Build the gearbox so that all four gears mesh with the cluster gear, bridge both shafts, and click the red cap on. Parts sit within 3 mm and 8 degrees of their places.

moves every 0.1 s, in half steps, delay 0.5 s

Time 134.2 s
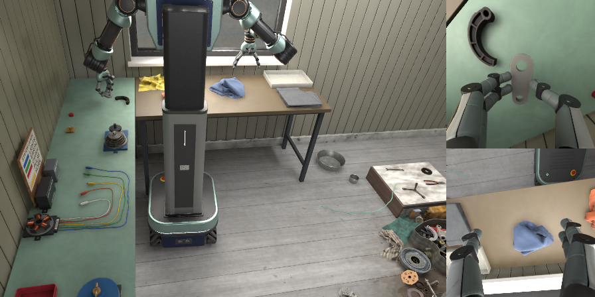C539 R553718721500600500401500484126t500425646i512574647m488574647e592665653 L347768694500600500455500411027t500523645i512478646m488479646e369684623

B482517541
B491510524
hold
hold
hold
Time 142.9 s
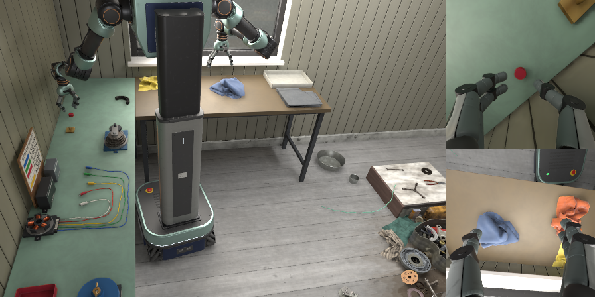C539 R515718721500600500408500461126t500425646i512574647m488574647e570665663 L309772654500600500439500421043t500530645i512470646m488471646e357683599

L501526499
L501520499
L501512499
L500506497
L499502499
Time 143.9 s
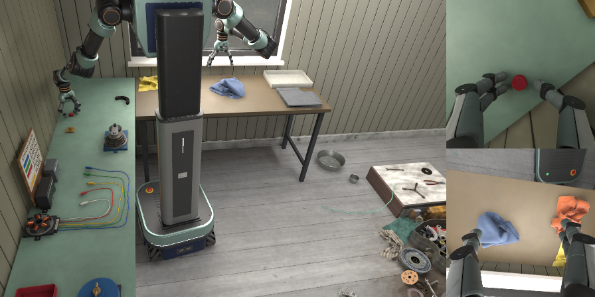C539 R516718721500600500408500461126t500425646i512574647m488574647e570665663 L310782654500600500439500421043t500530645i512470646m488471646e359684605

L500502497i500505500m500504500
Lt500494500i500505500m500505500
Li500505500
Lt500495500i500505500m500504500
Lt500494499i500505500m500505500
Lt500494499i500505500m500505500
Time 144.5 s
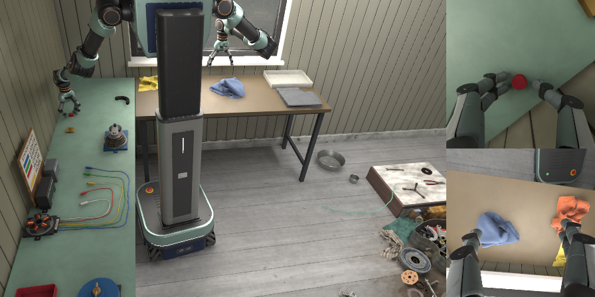C539 R516719721500600500408500461126t500425646i512574647m488574647e570665663 L309782654500600500439500421037t500528646i512473646m488474646e359684605

Lt500494500i500505500m500505500
Lt500495500i500504500m500505500
Lt500495500i500505500m500505500
Lt500499500i500501500m500501500
Lt500494498i500504499m500504499
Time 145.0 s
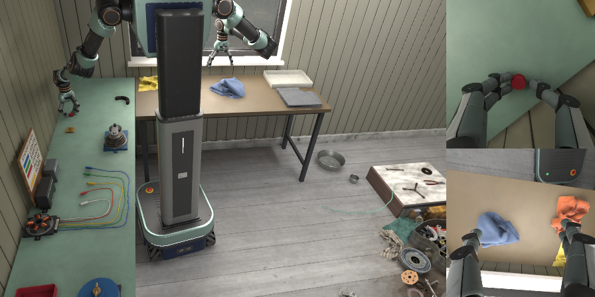C539 R516718721500600500408500461126t500425646i512574647m488574647e570665663 L309782654499600500439500421024t500522645i512480646m488480646e359684605

Lt500489496i500507497m500507497
L503500497t500486494i500510496m500510496
L504488496
L508472491t500487495i500510497
L522456479m500510497
L543450466
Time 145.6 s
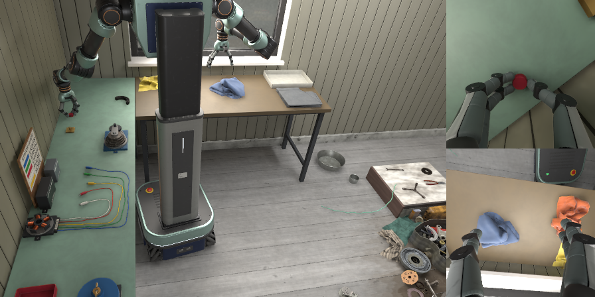C539 R516718721500600500408500461126t500425646i512574647m488574647e570665663 L309782654499600500439500421019t500519646i512482647m488483647e359684605

L565460451
L580472441
L587480436
L587482436
L586484438
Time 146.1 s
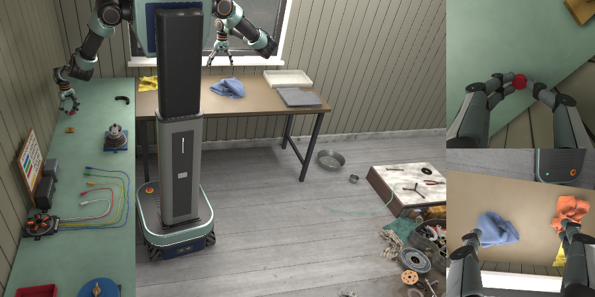C539 R515718721500600500408500461126t500425646i512574647m488574647e570665663 L313776651500600500439500421017t500517645i512483646m488484646e360685592

L584484436
L583484438
L583484438
L587484436
L586482438
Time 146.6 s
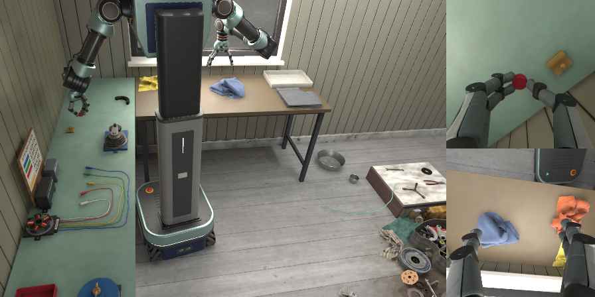C539 R516718721500600500408500461126t500425646i512574647m488574647e570665663 L335769635499600500439500421017t500517645i512483646m488484647e367682565

L583482438500498500500
L584484436
L581484439
L579486442
L566488450
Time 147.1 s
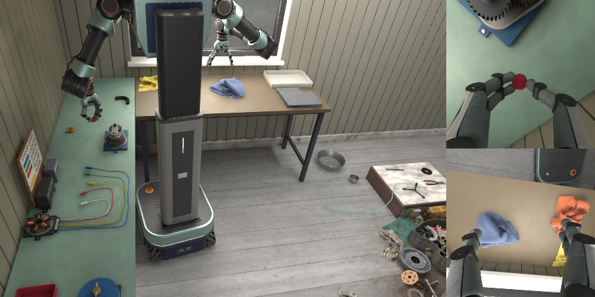C539 R516718721500600500408500461126t500425646i512574647m488574647e570665663 L358765619499600500439500421017t500517645i512483646m488484647e377674546

L551492460
L534498472
L523502484
L512506490
L505506494
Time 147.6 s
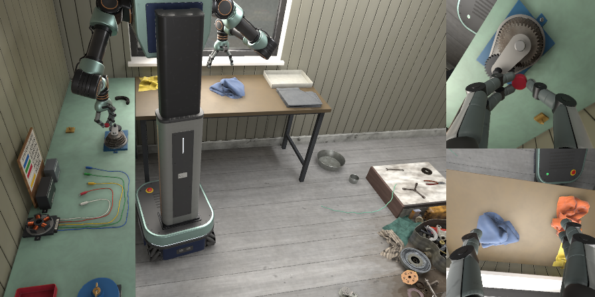C539 R516718721500600500408500461126t500425646i512574647m488574647e570665663 L380760603499600500439500420017t500517645i512483646m488484647e396665532

L503504497
hold
hold
hold
hold
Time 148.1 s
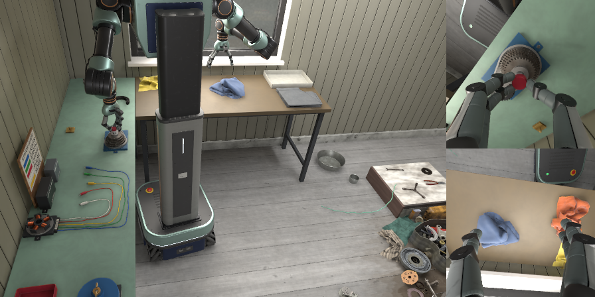C539 R516718721500600500408500461126t500425646i512574647m488574647e570665663 L388760597499600500439500420017t500517645i512483646m488484647e405662530

hold
L497500500
hold
hold
Lt500489496m500510496
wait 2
L500504500499500499500
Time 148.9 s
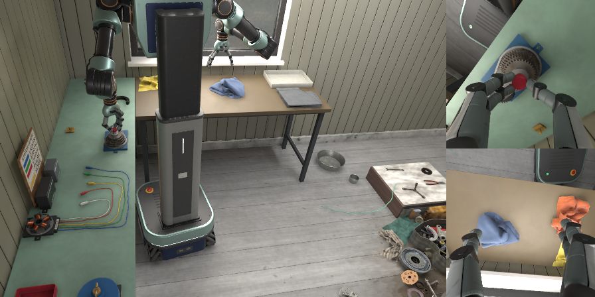C539 R516718721500600500408500461126t500425646i512574647m488574647e570665663 L388761597499600500439500421017t500517645i512483646m488484647e405662530

L500508500500500497500
L500512500
L499514499
L500512500
L500510500
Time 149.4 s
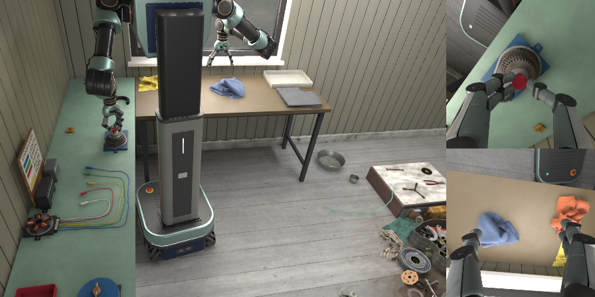C539 R516718721500600500408500461126t500425646i512574647m488574647e570665663 L388761597500600500439500421017t500518645i512483646m488484646e405663531

hold
hold
L499500499t500491497i500508498m500507498
Lt500497499i500503499m500502499
L499498499t500501500i500499500m500499500
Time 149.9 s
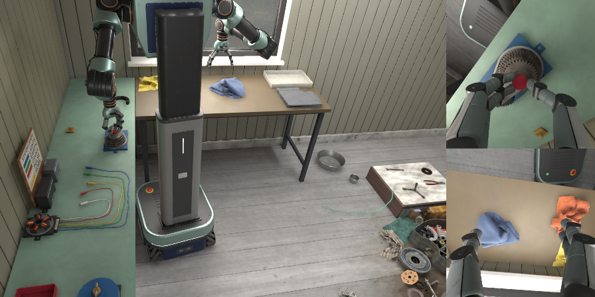C539 R516718721500600500408500461126t500425646i512574647m488574647e570665663 L388765597500600500439500420017t500518645i512483646m488484646e405664532

L499496499t500502500i500498500m500498500
L500484500t500503500i500497500m500497500
L501474501t500504500i500496500m500496500
L509478508t500507500i500493500m500492500
L515486519
L521494525
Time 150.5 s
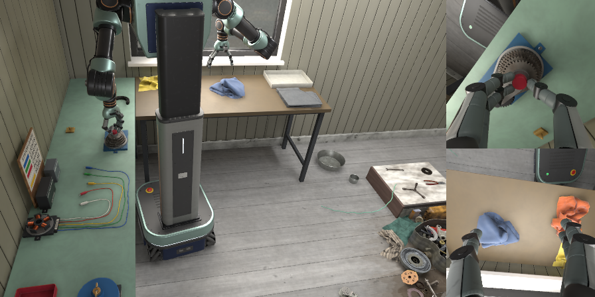C539 R516718721500600500408500461126t500425646i512574647m488574647e570665663 L388764597501600500439501420020t500520645i512481647m488482647e405664532

L519500523
L512506514
L503512506
L499514499
L499516499
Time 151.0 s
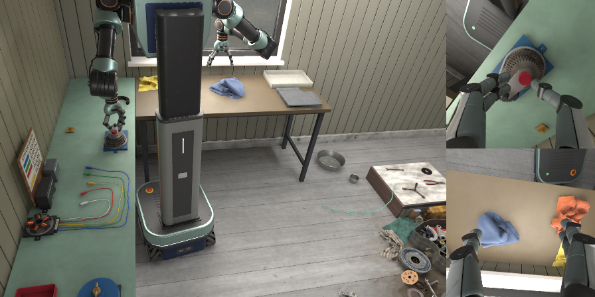C539 R516718721500600500408500461126t500425646i512574647m488574647e570665663 L391760601500600500439501420035t500527645i512474647m488475647e411665533

L499522499
L500526500t500501501
L500528500
L500532500t500502503
hold
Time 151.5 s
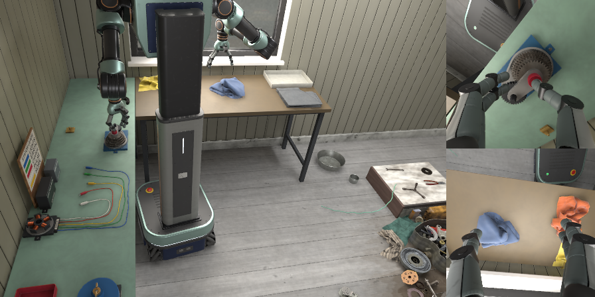C539 R516718721500600500408500461126t500425646i512574647m488574647e570665663 L392762603500600500439500421036t500527645i512474647m488474647e415667536

hold
L500534500t500503504
Lt500504505
R494498500 L496500502500500500500t500506505i500498500m500498500
Lt500506505
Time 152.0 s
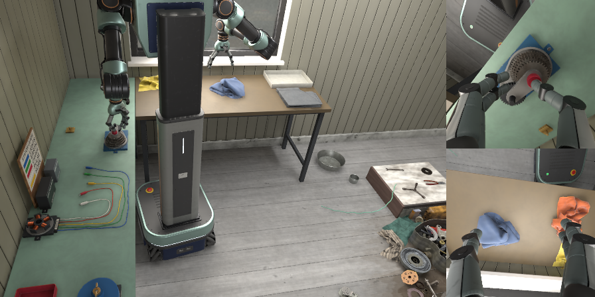C539 R516719721500600500408500461126t500425646i512574647m488574647e570666663 L392762602498600498439497421035t500526643i512474647m488474647e417668537

L497506500i500499500m500499500
Lt500502501
Lt500502500
L497506497t500500499i500501500m500501500
L494502492507500493500
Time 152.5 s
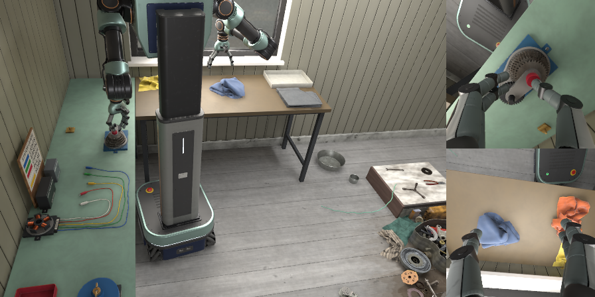C539 R516719721500600500408500461126t500425646i512574647m488574647e570666663 L392762603496600495440494420039t500529647i512473647m488473647e419669538

L488496486510500490500
L485494478508500491500t500500501
L482498475t500499500
L485504478
L489512482t500499499
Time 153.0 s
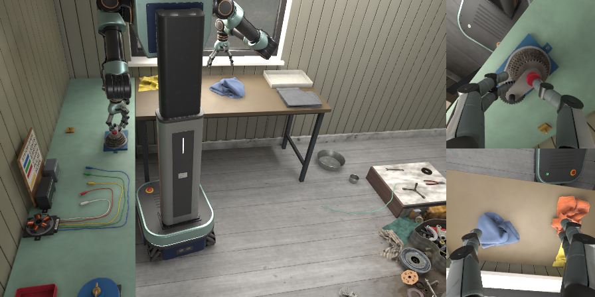C539 R516719721500600500408500461126t500425646i512574647m488574647e570665663 L392762602498600498439497420038t500528646i512473647m488473647e416668537

L496516493
L499518499
L500514500
L500510500
hold
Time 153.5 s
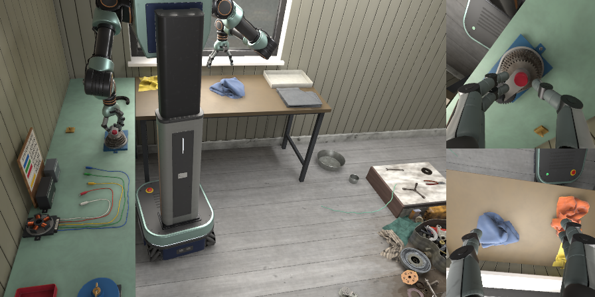C539 R516718721500600500408500461126t500425646i512574647m488574647e570665663 L388762597502600501439502420037t500528646i512473647m488473647e403662530

hold
hold
Lt500497500i500504500m500502501
Lt500495500i500505500m500504501
Lt500495500i500505500
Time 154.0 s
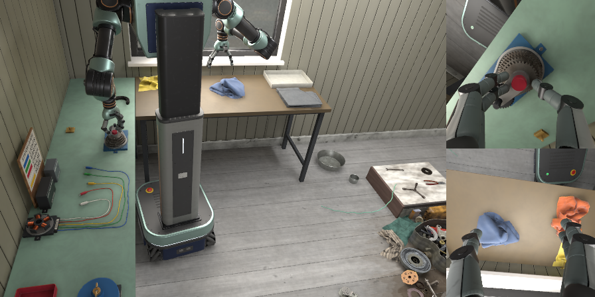C539 R516719721500600500408500461126t500425646i512574647m488574647e570665663 L388765597502600502439503420037t500527646i512473647m488474646e404664532

L497504497499500501500t500495500i500505500m500504500
Lt500495500i500505500m500505500
Lt500495500i500505500
Lt500495500i500505500
Lt500500499i500501500m500505501
Lt500500499m500505500
hold
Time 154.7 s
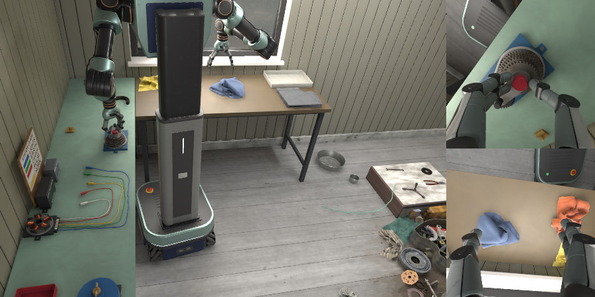C539 R516719721500600500408500461126t500425646i512574647m488574647e570665663 L388765597501600502439503420026t500521645i512480647m488476646e404664532

Lm500506500
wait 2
Lt500497499i500504499m500502499
L497506494t500494498i500506498m500504498
Lt500491497i500508497m500506498
hold
L498500496i500509497
L498498496
L498496496
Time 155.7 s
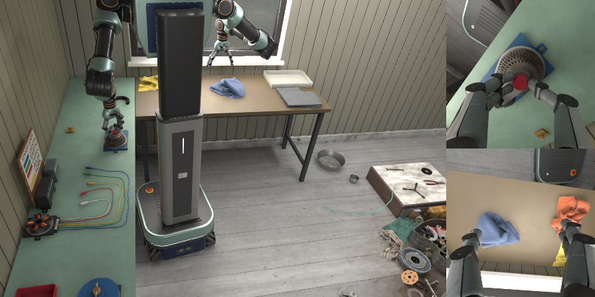C539 R516719721500600500408500461126t500425646i512574647m488574647e570665663 L388765597501600502439503420021t500520645i512482647m488481646e404664532

L497494497m500505499
hold
hold
Lt500495498i500508497m500505498
L499494499t500498499i500503499m500502499
Lt500501500i500499500m500499500
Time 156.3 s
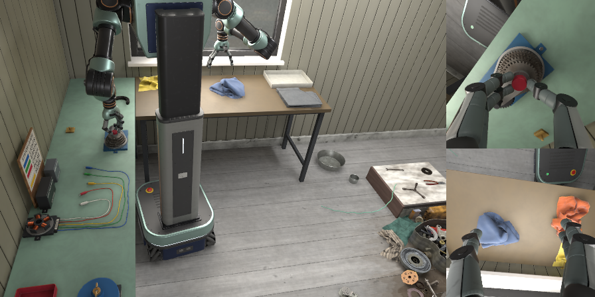C539 R516719721500600500408500461126t500425646i512574647m488574647e570665663 L388765597502600502440502420019t500518645i512481647m488482646e404664531

L499492499t500502500i500498500m500498500
L499482499t500503500i500496500m500497500
L500472503t500504500i500495500m500496500
L499464521t500511500i500489499m500489500
L496462543t500519500i500483499m500482500
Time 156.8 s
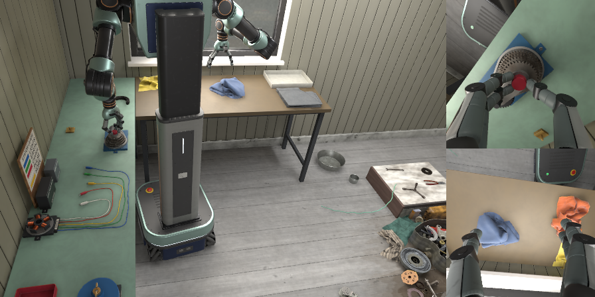C539 R516719721500600500408500461126t500425646i512574647m488574647e570665663 L388765597501600502439502420020t500518645i512480648m488481646e404663531

L495472567t500522500i500480499m500479500
L494484582
L496490589
L497492588t500504500
L496494586
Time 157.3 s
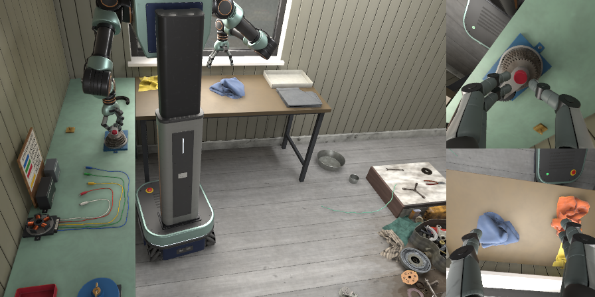C539 R516718721500600500408500461126t500425646i512574647m488574647e570665663 L388758600501600501439502420037t500527645i512472647m488473646e402663531

L494494582m500499500
L495494564
L496494551
L498496534
L498496523
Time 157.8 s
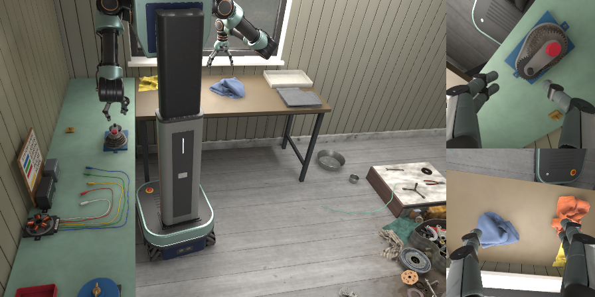C539 R516719721500600500408500461126t500425646i512574647m488574647e570665663 L386754623501600501439502420074t500546645i512455646m488455646e412681551

L498498514
L497498509
hold
hold
L500500497
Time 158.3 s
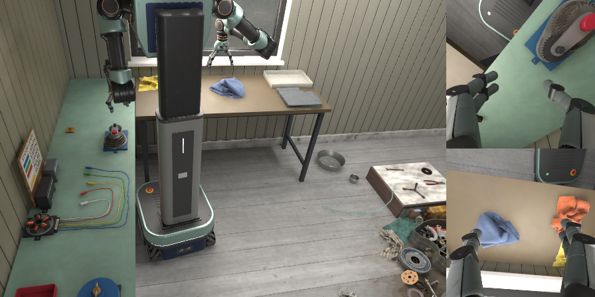C539 R516719721500600500408500461126t500425646i512574647m488574647e570665663 L385753638501600501440502420075t500547645i512455646m488455646e416688565

hold
hold
hold
hold
L500498497
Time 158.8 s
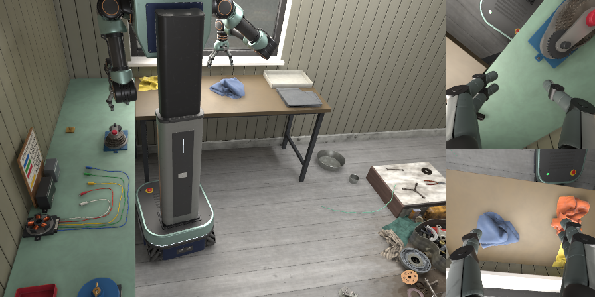C539 R516719721500600500408500461126t500425646i512574647m488574647e570665663 L385753640501600501439502420075t500547645i512455646m488455646e416689566

hold
hold
hold
hold
hold
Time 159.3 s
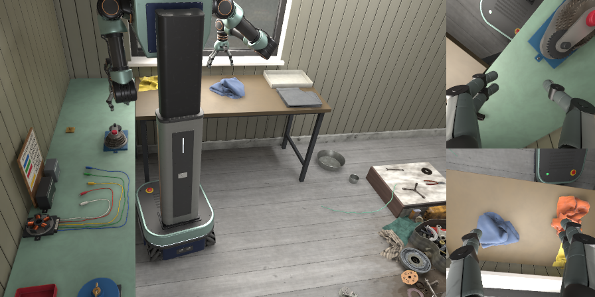C539 R516719721500600500408500461126t500425646i512574647m488574647e570665663 L385753639501600501439502420075t500547645i512455646m488455646e416689566

done
